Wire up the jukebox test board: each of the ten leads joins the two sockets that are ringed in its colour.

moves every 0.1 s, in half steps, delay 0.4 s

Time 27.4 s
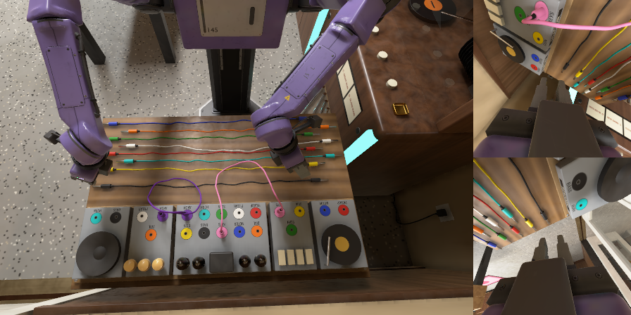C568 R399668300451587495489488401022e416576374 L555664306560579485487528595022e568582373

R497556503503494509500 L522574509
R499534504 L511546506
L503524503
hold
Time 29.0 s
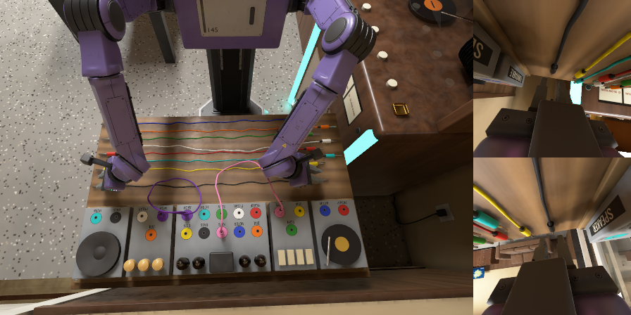C568 R395688302430571496505500400022e427590363 L569688310576565503496500600022e563601364

R499538496 L501538498
R501526498 L500528500
R502516501 L500516500500500500500
hold
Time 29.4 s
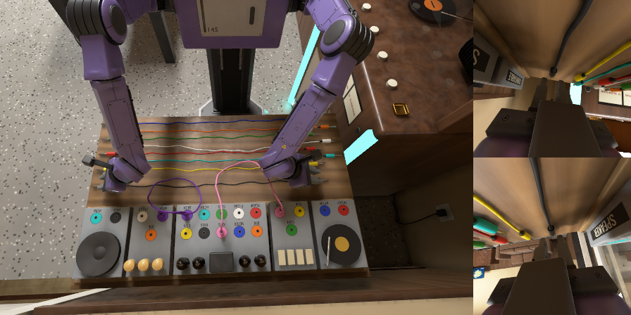C568 R394692301430571497505500400022e428593362 L570692310576564503495500600022e563604363

hold
hold
R500500500500500500478 L500500500500500500478
hold
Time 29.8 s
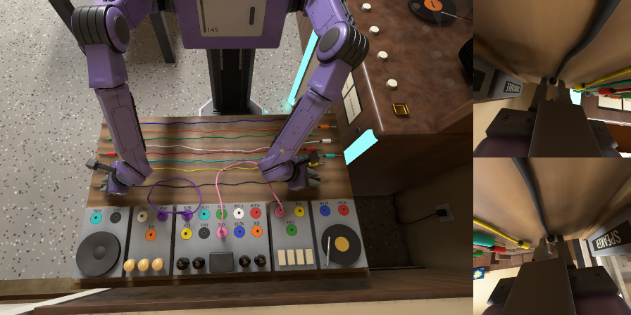C568 R394696301430571496505500400022e428596361 L569696310577564503495500600022e562607362

hold
hold
hold
hold
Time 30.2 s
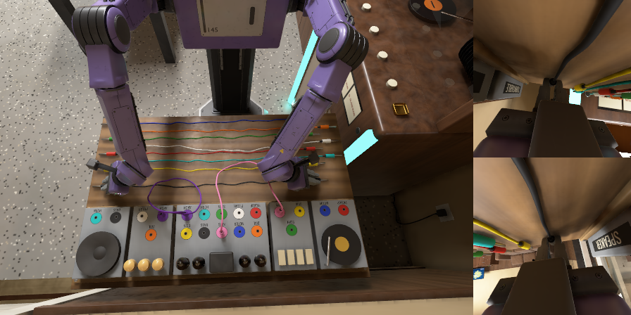C568 R394696301430571496505500400011e428596361 L569696310577564503495500600012e562607362

R498482506 L501480504
R499460515 L499460515e514466509
R497440541 L499440542e523434520
R496432577e489412545 L496434577e528416530
R493442618e491400558 L493444618e527404539
R491458649499504497500e493398567 L491460649e525408544
R490476665491512482500e475400582 L488476664e518420542
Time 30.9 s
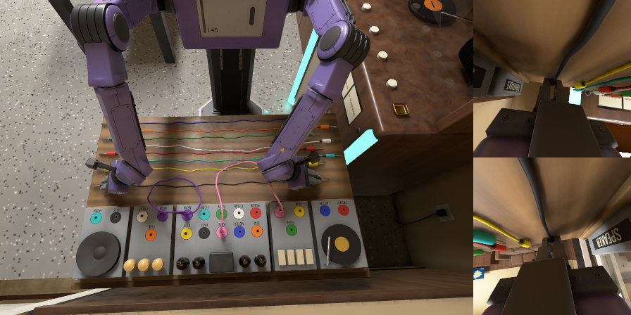C568 R394692303430571496505500400011e428591363 L569691312576564503495501600012e563602364

R494486664482524465500e448402599 L484486663e508432539
R512488649473534449500e424410614 L464486646501498504500e498442533
R530486626469538441500e415422623 L438482618500498513500e496450530
R543480573471534446500e420448606 L397472563499498534500e511462529
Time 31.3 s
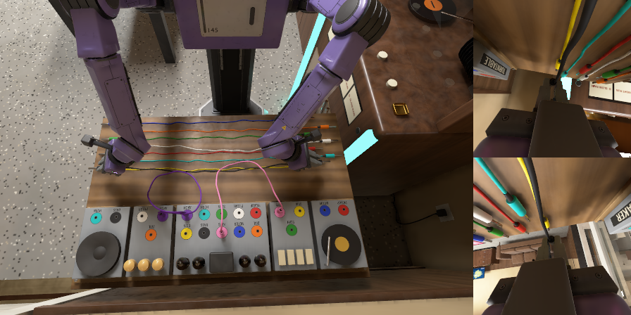C568 R393684323431572495504498400011e426575373 L568684332576565502496501600012e568587370

R547476522477530455500 L362466511499498554500e532478523
R544472481481524462500 L336460469498498571500e546494515
R537472458482522467500 L322458445496500581500e549510506
R530472449481520468500 L318456433495500585500e544526495
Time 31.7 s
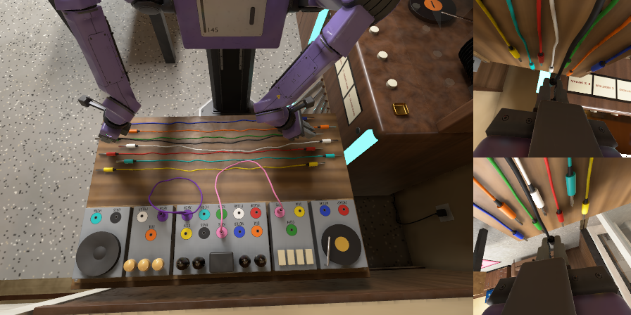C568 R396681344453588493484483403011e415561391 L560681352572569502496501600012e568579375

R525472445481520468500 L315454430495500585500e537538485
R523470442482520467500 L317454423493500586500e529550476
R522470434480522464500 L322452416493498586500e520558471
R523470425477524461500 L332452402491490585500e513564468
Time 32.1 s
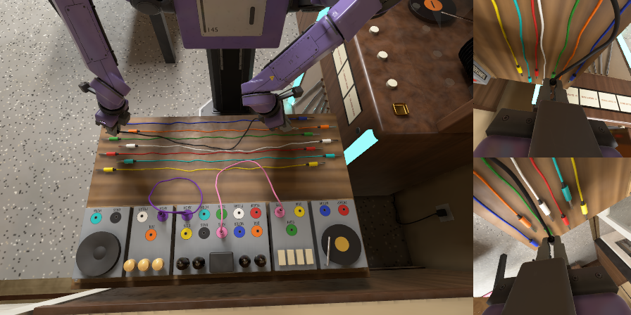C568 R403677340469594488467478408011e406561399 L533675346540592502495500600012e574579377

R521472418476526458500 L345450390489478583500e504566468
R520472414475528456500 L367450380484462579500
R518472409473530453500 L390452373482450574500
R517474404471530453500 L420454366479442569500
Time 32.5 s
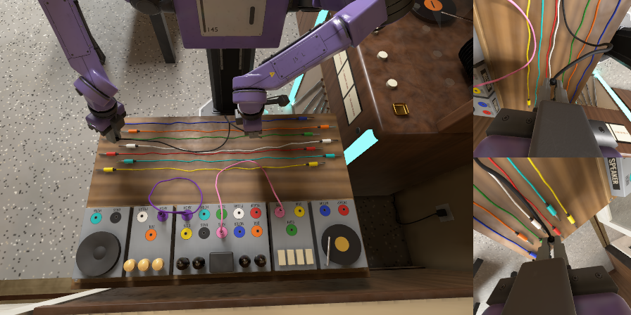C568 R406672330486597480452476416011e398564402 L505668334495600500493500600012e577587373

R514476399472530451500 L443456359475438561500
R513476391469534448500 L463456344479430546500e466504489
R511478379466536443500 L476456332482424528500e427494484
R511482367465538440500 L482460319489424515500
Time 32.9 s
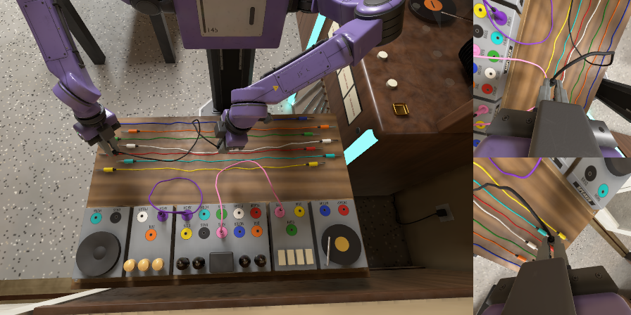C568 R409668317503595469436478426011e389570402 L487661318461592489474501597012e577594369

R506490361466536444500 L486474319494428506500
R504510368475528460500 L492518339495440503500
R504532387 L499564371495452503500
R504544423 L502598417496470501500
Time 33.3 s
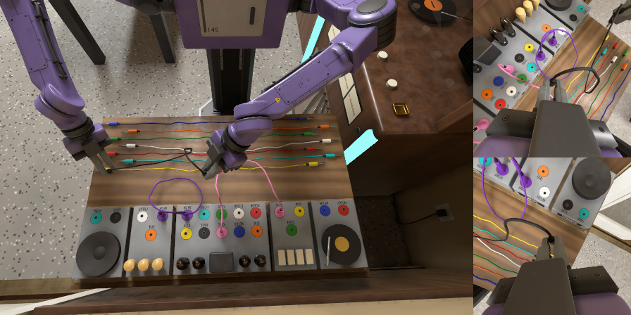C568 R411665299522584451419488443011e381581398 L481655293451579463440500580012e568595367

R506544458497502497500 L503604453
R503534484 L502584482
R503522497 L502558494
R502512501
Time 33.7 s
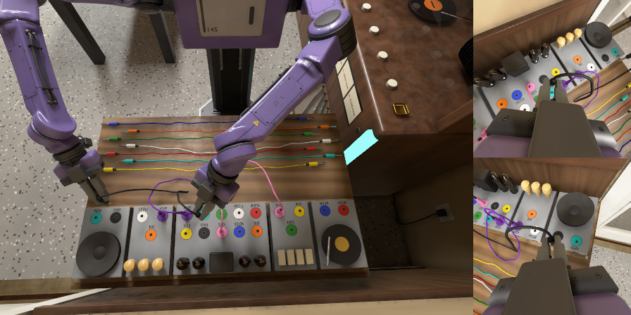C568 R412668278531572437410500456011e381593388 L479661267465577447417500556012e548605363

L500516500
hold
hold
hold
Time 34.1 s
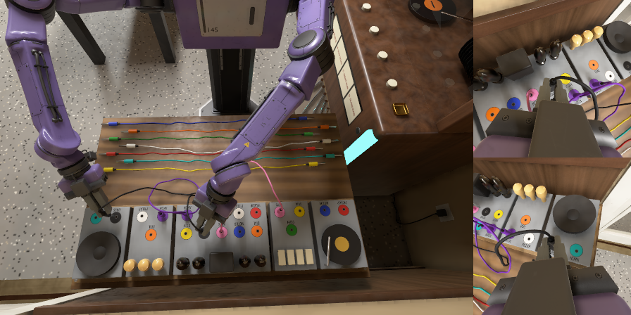C568 R412672276531571437410500456011e381597385 L479671265466577445416501554012e545612363

hold
R502506501 L499504502
R502512501 L499512504
R502520501 L496520505
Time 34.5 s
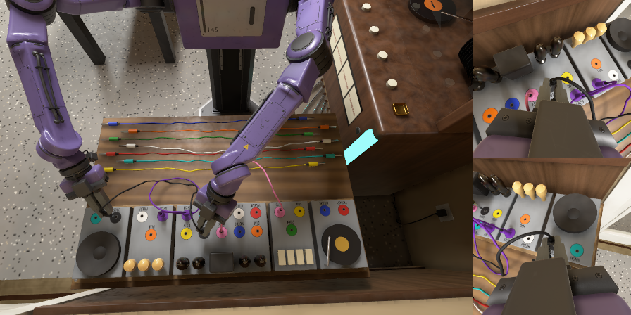C568 R412672276531571437410500456011e381597385 L479673265466577445416501554012e544613363

R501526503 L499526504
R499538502 L499538502
R499546502 L500548500
R500552500 L500556500e496540501
R499556502 L500560500
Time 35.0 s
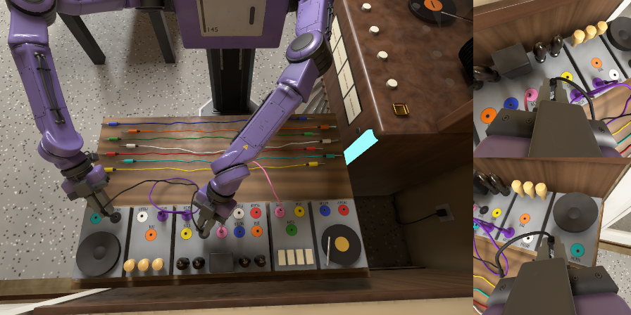C568 R412675276531571437410500456011e381598384 L479675266466577445416501554012e544613362

R500556500 L500558500
R500556500 L500562500
R500548500 L498554499
R500538500 L499540502508500496500
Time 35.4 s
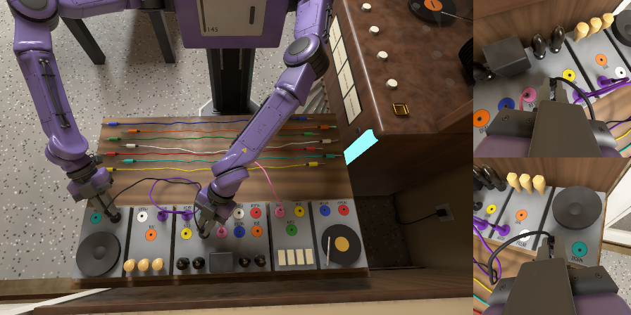C568 R412680276531570435410499456012e381602383 L479680266465575444415501553012e544618362

R500522500 L497520501
R500504500 L497502501
R500500500 L499498502
hold
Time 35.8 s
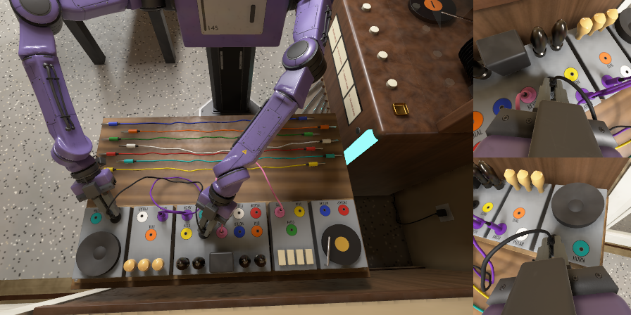C568 R412682276531568433410499457012e381604382 L479683265465574442415501553012e543620362

hold
hold
hold
R502500501500500500511 L499498502500500500510
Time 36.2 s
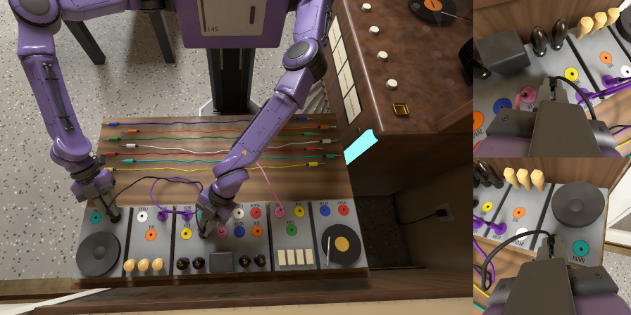C568 R412682276531570436410500456012e381602383 L479683265466576445415501553012e544618362

hold
hold
hold
R499494502 L503492503
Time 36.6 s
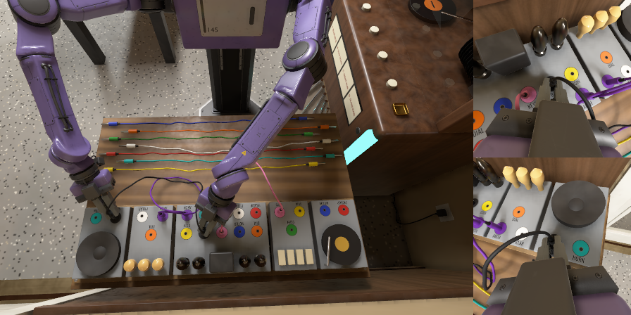C568 R412682276531571437410500456012e381602382 L479683265466577445415500553012e543618362

R496484505 L506478506
R494468511 L516454516
R492452518 L527428528499498502500
R489432526505494510500 L546406545503504492500
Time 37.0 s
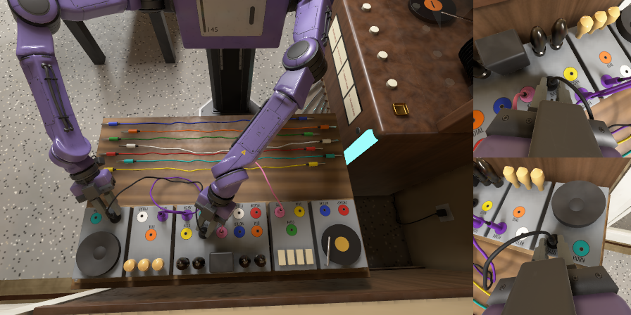C568 R412682276531571437410500456022e381602382 L479683266466577445415500553022e544618362

R486418535515484526500e510434527 L570392561506514475500e577390521
R482408542525474544500 L593392575511524455500e578394532
R475404551534468557500 L613402586516530440500e573404539
R470408560537464565500 L627422593520532433500
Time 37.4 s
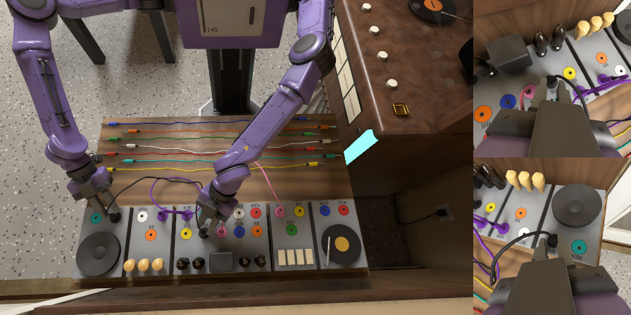C568 R411677278531571437410500456022e380597386 L481675268466576445415500553022e550606363

R463416568538462570500 L638440598523532430500
R459434579540460570500 L644460600526530428500
R457454587540460570500 L648478600530530430500e545444542
R457484591542460571500 L651494598534528429500e539458536
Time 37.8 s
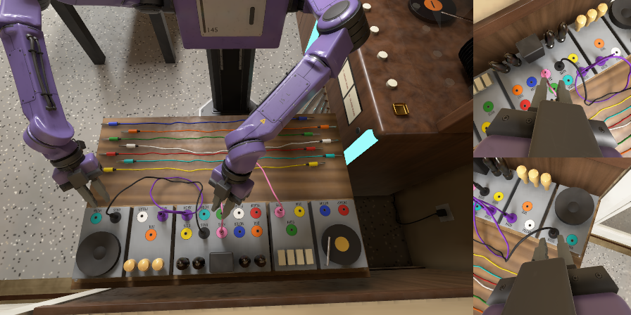C568 R409663284521584451419487443022e386584389 L496659279479585452424517563022e562590368

R457516591542460571500 L651510598537526432500e534468530
R460546582541460573500 L649524596541524434500e526478523
R466568571542460571500 L646538593545524435500e520488515
R472584558542460571500 L642556591549524436500e511500504
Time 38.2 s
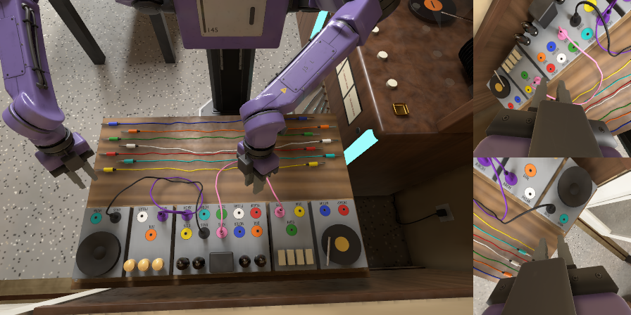C568 R402653299492596474444474421022e394573391 L522652297511594466449534579022e571580375

R478596547540460570500 L635574587552524439500e505514491
R484602535540460570500 L625594579555524442500e494532475
R489606526540460570500 L610616570558526446500e478554457
R494600517534466557500 L587624556551522454500e473568449
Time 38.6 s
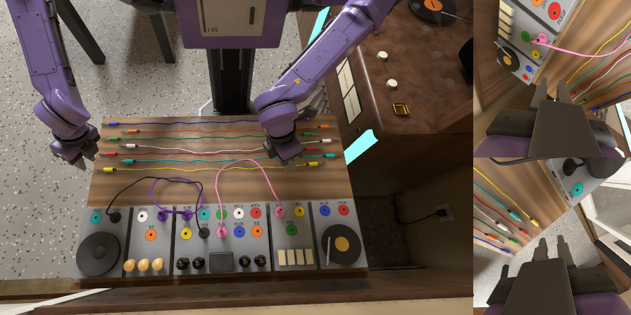C568 R397660310463592489469477408022e404570387 L542656310537591481469531590022e575577378

R499590510521476539500 L559622538535516470500e476570452
R500568506 L534598524518508483500e485560463
R499546504504494508500 L516570514
R499526504 L506542508
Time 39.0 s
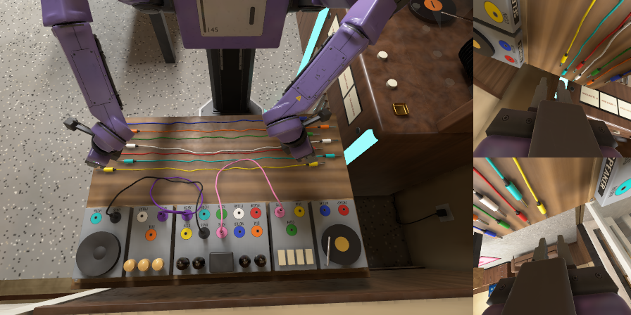C568 R394676316432573497497493400022e421577372 L562672322562578499489510599022e573584373

hold
hold
hold
hold
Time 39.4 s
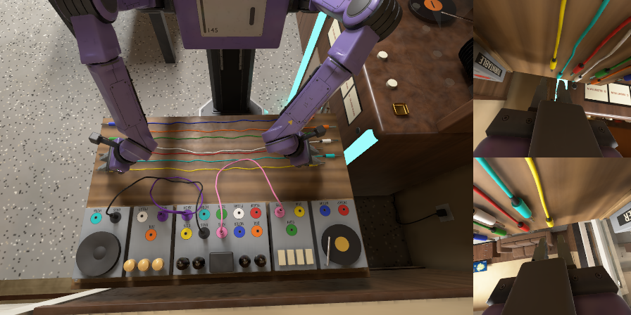C568 R394688316423564496505500400022e426584367 L568687325570571504495500600022e571592369

hold
R501518498 L502516494500496500500
R500536494 L504532489498494499500
R500544494 L502540488
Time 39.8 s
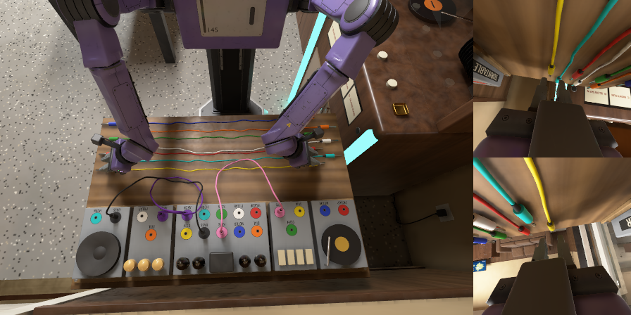C568 R394688317423564496505500400022e426584366 L568689326570571504495500600022e571592368

R499538496 L501538492500496500500
R501526498 L499526497
R499516502 L500516500
hold
R500504500
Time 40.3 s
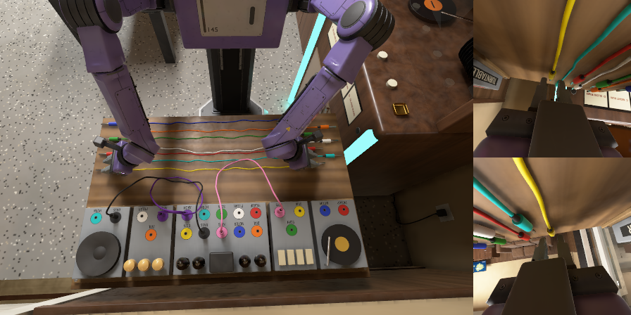C568 R394694316423564496505500400022e427589364 L568694324571571506492500600022e569596366

L500502500
R500502500500500500477 L500502500500500500478
hold
L500500500
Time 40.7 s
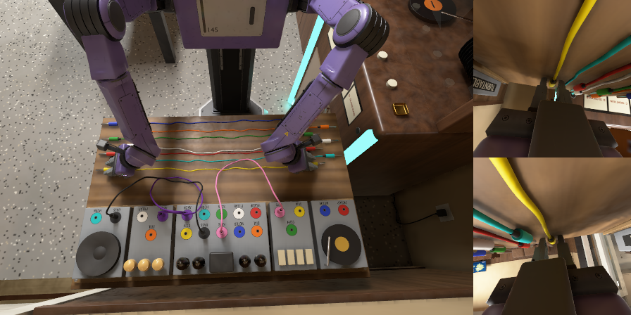C568 R394696316423564496505500400022e427590363 L568696324570571506491500600022e569598366

R500502500
hold
hold
R501482503e489486507 L499480502
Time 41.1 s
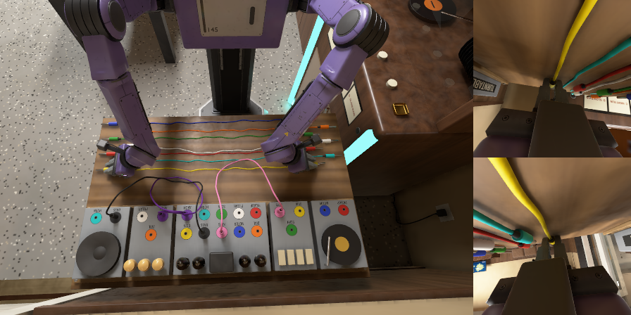C568 R394696316423564496505500400011e428590363 L568696324570571506491500600012e569598366

R501462511 L499460510e515472513
R498438537 L499438535
R496426568 L496428568497500501500
R495438610 L494440612496496507500
R498458639501502498500e496418562 L487458641491490516500e553418564
R525470641501502484500e475418574 L469470639481482532500e572428575
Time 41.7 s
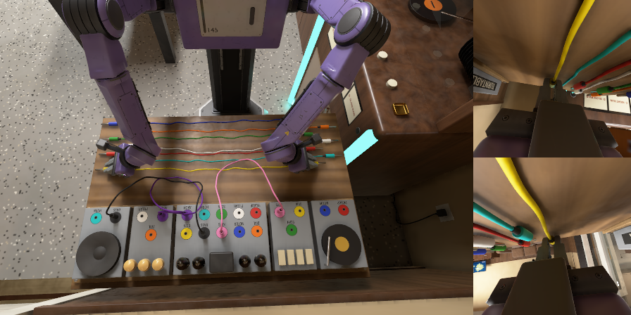C568 R394693316424564496505500400011e426586366 L568693325570571506491500600012e571594367

R557468620504502463500 L450470614474476546500e585442581
R604460566506502443500 L441462556471474549500e581460573
R641454513507502429500 L444456503474474548500
R666448469506500420500e398492561 L452450459475476544500
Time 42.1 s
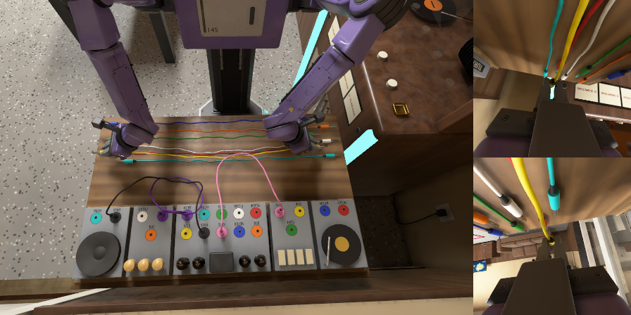C568 R394684333424565495506499400011e425572375 L567684341566575504489504599012e578581377

R676446445506500413500e400518536 L463450435475478542500
R679442431506500411500e406540511 L469448422474478542500
R674438421504500411500 L473446417474478542500
R660438404502504410500 L476444408470476545500
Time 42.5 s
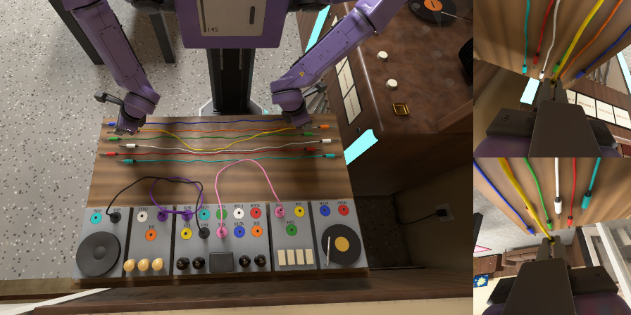C568 R413677342451587498504500400011e412564389 L558677349542591499472514595012e590576387

R645438388502512412500 L480444401470476547500
R617442375499526415500 L487448394469476549500e549534518
R592446368494542422500 L491452394469476549500e546540513
R566452366490554427500 L496458398470476547500e539542509
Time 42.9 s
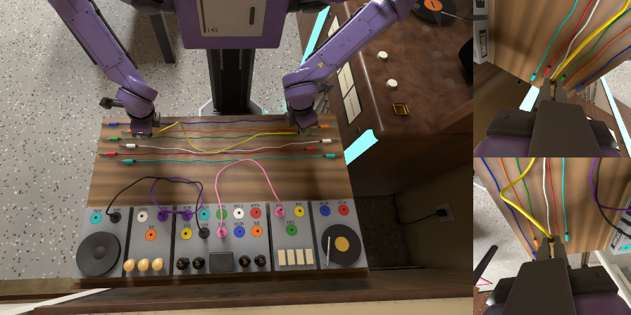C568 R438669332490599500504500400011e399571389 L553669338523597491458518589012e598577392

R547456364486562434500 L497462400470476545500e532540504
R534460360483568444500 L500464399470476545500
R526462353483574454500 L502466391470476547500
R524468339487580470500 L505472377468474553500
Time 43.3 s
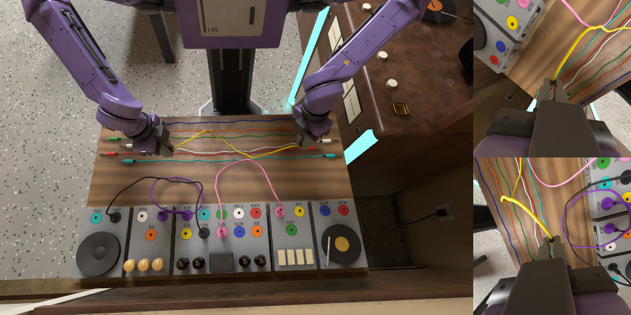C568 R456660313533594497490500401011e395581382 L551661322499597477442519579012e605583394

R522480330490582484500 L506484367465470556500
R519522346496574494500 L509524372466472552500
R514568374496560499500 L509564389471478543500e501572458
R509600417496540499500 L506592426480486527500e497568459
